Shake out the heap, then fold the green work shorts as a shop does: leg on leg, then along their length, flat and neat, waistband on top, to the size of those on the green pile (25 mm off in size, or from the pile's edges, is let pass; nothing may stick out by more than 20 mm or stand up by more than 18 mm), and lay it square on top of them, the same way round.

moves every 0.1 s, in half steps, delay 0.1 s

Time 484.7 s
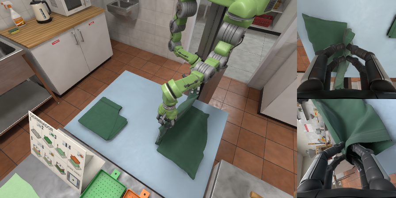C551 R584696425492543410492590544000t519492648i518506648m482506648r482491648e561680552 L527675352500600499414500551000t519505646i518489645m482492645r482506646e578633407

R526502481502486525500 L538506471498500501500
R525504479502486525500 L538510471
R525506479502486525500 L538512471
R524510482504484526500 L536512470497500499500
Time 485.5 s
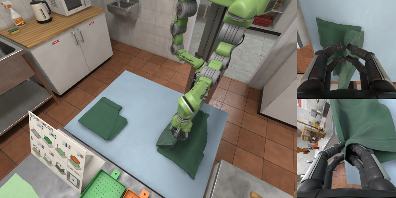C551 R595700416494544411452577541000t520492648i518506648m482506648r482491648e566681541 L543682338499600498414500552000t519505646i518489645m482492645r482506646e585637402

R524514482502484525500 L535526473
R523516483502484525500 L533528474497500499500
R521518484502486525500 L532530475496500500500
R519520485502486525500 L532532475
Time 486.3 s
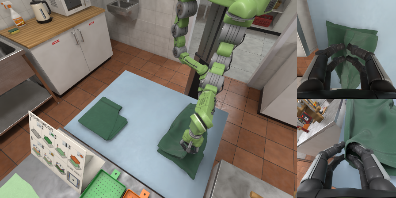C551 R604708408498545411419552528000t520492648i518506648m482506648r482491648e570681532 L557697326499600496414501552000t519505646i518489645m482492645r482506646e591643397

R517524486500486526500 L528542480497500502500
R517522489501486523500 L526538481
R510514496501490513500 L516524492
L506506498
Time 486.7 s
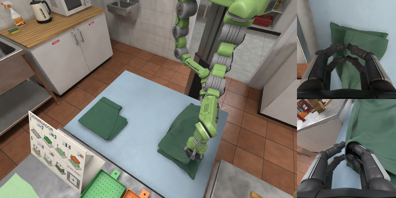C551 R607713404499546411409537520000t521492648i518506648m482506648r482491648e572681528 L562705321498600496414500551000t519505646i518489645m482492645r482506646e593646395

R500500504
hold
hold
hold
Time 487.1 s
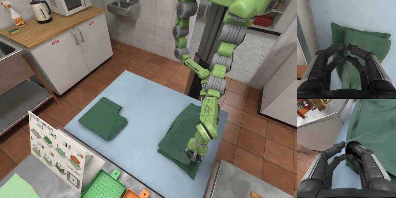C551 R607714404499546411409536520000t521492648i518506648m482506648r482491648e572681529 L562706321498600495414501552000t519505646i518489645m482492645r482506646e593646396

hold
hold
hold
hold
hold
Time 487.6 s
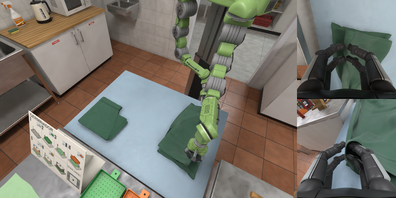C551 R607714404499546411409536520000t521492648i518506648m482506648r482491648e572681529 L562706321498600495414501551000t519505646i518489645m482492645r482506646e593646396

hold
hold
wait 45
R490488514500504493500 L485486517
R477478524498510485500 L469474529
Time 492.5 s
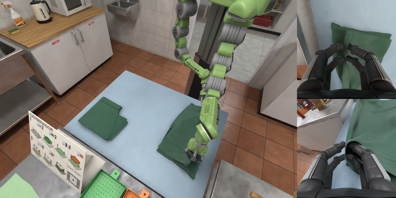C551 R606713405499546411410538521000t521492648i518506648m482506648r482491648e571681530 L561705322498600495414500551000t519505646i518489645m482492645r482506646e593646396

R472472530497512481500 L462468536
R472470530497512481500 L462468536502500499500
R473472529497512481500 L462470536
R475474528497512481500 L463470535
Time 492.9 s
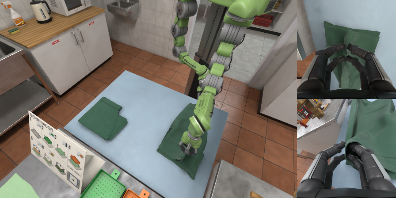C551 R600707411498545411419551528000t520492648i518506648m482506648r482491648e568681536 L552699329498600495414501551000t519505646i518489645m482491645r482506646e589645400

R475474528499512479500 L465472534
R473474529499512479500 L465470534
R473474529497512481500 L463470535502500499500
R472474530497514481500 L462470536
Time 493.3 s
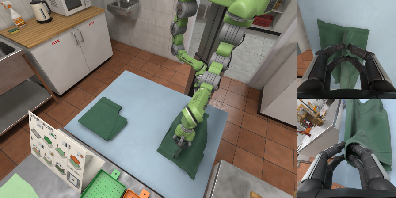C551 R594702417497544410430563534000t520492648i518506648m482506648r482491648e565680543 L545693336499600496414501551000t519505646i518489645m482491645r482506646e586644403

R471478533499514479500 L458474539
R468484535498514478500 L454480543503500501500
R465488534497514476500 L451480543504500500500
R465488534496514474500 L451480543
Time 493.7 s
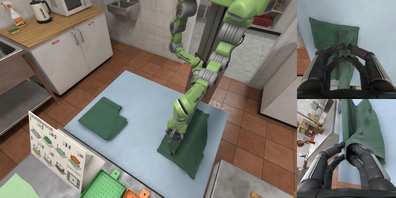C551 R586698424495544410448576540000t520492648i518506648m482506648r482491648e562679551 L533688345499600498414500551000t519505646i518489645m482491645r482506646e581641406

R466488536496516474500 L451482543502500499500
R466488536497516476500 L453482545502500499500
R466488536497514476500 L451480546503500501500
R470490531498512478500 L455484541503500501500
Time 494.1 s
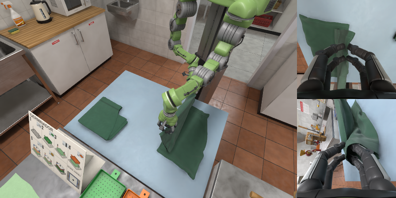C551 R579696430494543410465584542000t520492648i518506648m482505648r482491648e560677560 L524685353500600499414500551000t519505646i518489645m482492645r482506646e576639409

R486504516499506491500 L478504521
R504522500501498509500 L502522499
R514530489501494516500 L516532488
R516530485500492519500 L520532483
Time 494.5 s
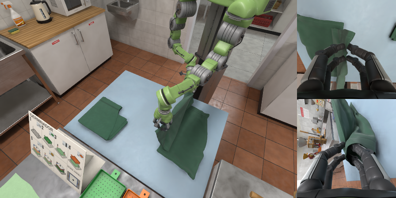C551 R579700431492542410462583542000t520492648i518506648m482506648r482491648e560677561 L522689354500600500414500551000t519505646i518489645m482492645r482506646e575640409

R521528482501488521500 L530534476
R528526480503486524500 L537532469498500501500
R528522477502486525500 L542532466497500502500
R528524477502486525500 L544532465
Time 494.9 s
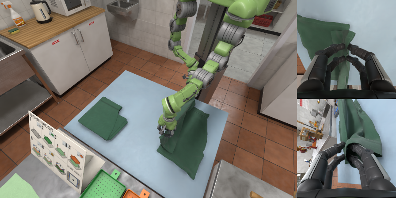C551 R583705426494542410447575539000t520492648i518506648m482506648r482491648e561679555 L529696348499600499414500551000t519505646i518489645m482492645r482506646e579644407

R528524477503486524500 L546532464497500499500
R528524477503486524500 L544530465496500500500
R528522477503486527500 L542532466
R528524477503486527500 L544532465
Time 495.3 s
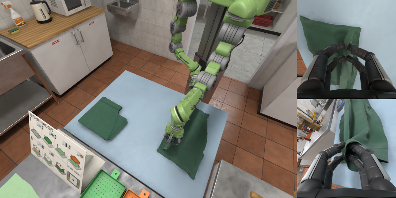C551 R589710421495543410430562534000t520492648i518506648m482506648r482491648e563680548 L538704340499600498414500551000t519505646i518489645m482492645r482506646e583648404

R528524477503486524500 L544530465498500501500
R527522478502486522500 L542528469
R519512488501490513500 L526516481496500500500
R506504498500496504500
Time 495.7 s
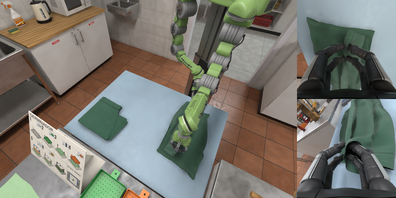C551 R594715416496544410418550528000t520492648i518506648m482506648r482491648e565681542 L546710333499600497414500551000t519505646i518489645m482492645r482506646e587649401

hold
L498496504500500500500
hold
hold
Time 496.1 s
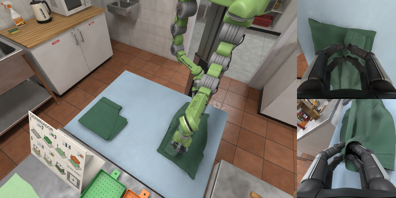C551 R594715416496544410418550528000t520492648i518506648m482506648r482491648e565681542 L546710333499600497414501551000t519505646i518489645m482492645r482506646e587649402

hold
hold
hold
hold
R502500503501500502500 L503498501
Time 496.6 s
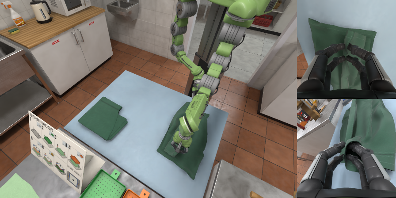C551 R594715416496544410418550528000t520492648i518506648m482506648r482491648e565681542 L546710333499600497414501551000t519505646i518489645m482492645r482506646e587649402

R508506497502496506500 L512508492
R514510489501494513500 L523516483
R518514484501492516500 L528522477498500501500
R521514484502492515500 L530522476
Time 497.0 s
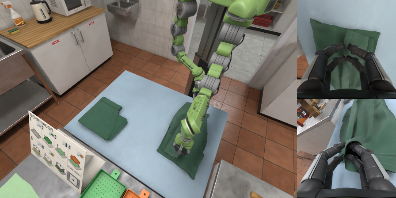C551 R597718413496545411413542525000t521492648i518506648m482506648r482491648e566682539 L551714329498600496414500551000t519505646i518489645m482492645r482506646e588650400

R519514485502492515500 L528520477
R517512486502492515500 L529520479497500499500
R517516486502492515500 L528522480496500500500
R517516486502492515500 L527520478
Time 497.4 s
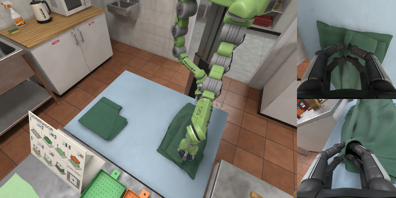C551 R601721410496546411408533521000t521492648i518506648m482506648r482491648e569682534 L556718324498600495414501551000t519505646i518489645m482492645r482506646e591650397

R517514486501492516500 L528522477
R517514486501490516500 L528522477498500501500
R519514485502490515500 L529522479
R519514485502492515500 L528520477
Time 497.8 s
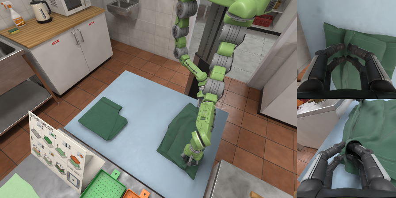C551 R604724406496546411404521516000t521492648i518506648m482506648r482491648e571681529 L562724319498600495414501551000t519505646i518489645m482492645r482506646e593650393

R517514486502492515500 L528520477496500500500
R517512489501492513500 L525518479
R510508494501496509500 L517510489498500501500
R504502500
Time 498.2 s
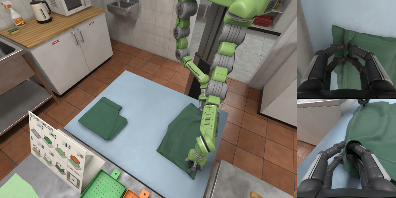C551 R607727403496547412401512511000t521492648i518506648m482506648r482491648e574681525 L567728315497600494414501551000t519505646i518489645m482492645r482506646e594649390

hold
hold
hold
hold
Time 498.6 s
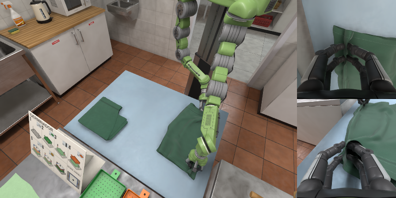C551 R607727403495547412401512511000t521492648i518506648m482506648r482491648e574681525 L567728315497600493414501551000t519505646i518489645m482492645r482506646e594649390

hold
R499500503
L501498502
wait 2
Rt497531481m500459470r500541472 Li500535478m500533479r500464474
Rt497523486i500469479m500469479r500531480 Lt499484489i500526485m500524486r500474483
Rt498506495i500491493m500491493r500511493 Lt499503497i500505496m500503497r500497495
Rt498494498i500508498m500508498r500495498 Lt499516501i500490501m500487502r500515500
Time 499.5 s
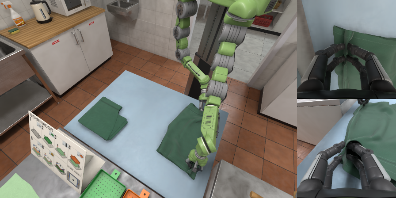C551 R607727403496547412401512511000t521491647i518506647m482506648r482491647e574681525 L567728315497600493414501551001t519507645i518490645m482492644r482507646e594649390

Rt498492499i500511499m500511499r500492499 Lt500517501i500486502m500484502r500517500
Rt498491501i500512500m500511500r500491501 Lt500516502i500484503m500483503r500518502
R501498502t499496501i500507501m500507501r500495501 Lt500506500i500492501m500492501r500508501
Ri500502500m500502500 Lt500501500i500498500m500498500
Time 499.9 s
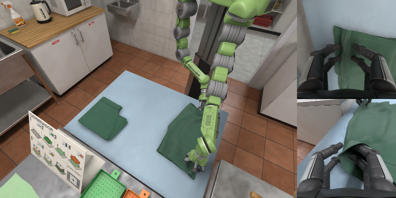C551 R607727403496547412401512511018t518483647i518517646m482516646r482484646e574681525 L567728314497600493414501551032t518525646i518477646m482476647r482524646e594649390

Rt500501500i500499500 Lt500498500m500501500r500499500
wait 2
R503498501 L502498503
hold
R504500500 L504498502
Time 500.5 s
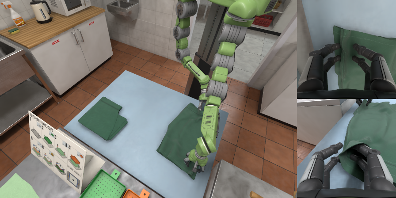C551 R608727403495547412401512511016t518484647i518516646m482516646r482484646e574681525 L567728314497600493414501551030t518523646i518477646m482477647r482523646e594649390

R506500501
R509498513
R512496526 L501496502
R512498530 L501496502
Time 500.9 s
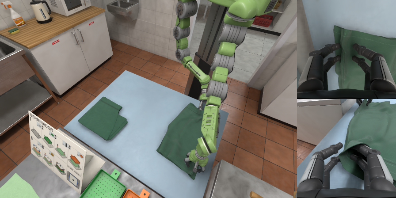C551 R609727405496547412401512511016t518484647i518516646m482516646r482484646e574681526 L567728314497600493414501551030t518523646i518477646m482477647r482523646e594649390

R512498530
R512496530 L504498502
R512498530
R512498530
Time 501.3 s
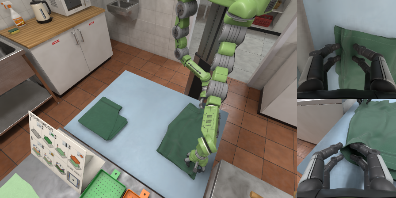C551 R612727411496547412401512511016t518484647i518516646m482516646r482484646e572682530 L568728314497600493414501551030t518523646i518477646m482477647r482523646e595649390

R510496531 L501496502
R506488532502500499500
R502482532504502500500
R497478533507504500500
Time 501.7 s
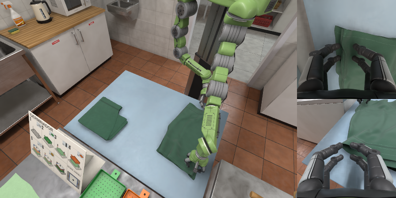C551 R613724419495549413402512513016t518484647i518516646m482516646r482484646e570682534 L568728314497600493414501551030t518523646i518477646m482477647r482523646e595648389

R497476533507504500500
R495478534506502498500
R497480533504502500500
R498486520503502501500
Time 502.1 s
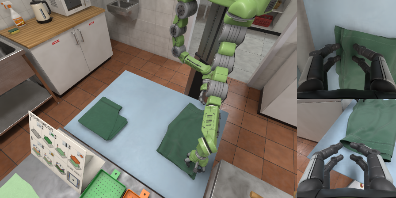C551 R612720425494553415402512515016t518484647i518516646m482516646r482484646e567681538 L568728314497600493414501551030t518523646i518477646m482477647r482523646e595648389

hold
R501498502
hold
hold
Re502498499 Le500510500
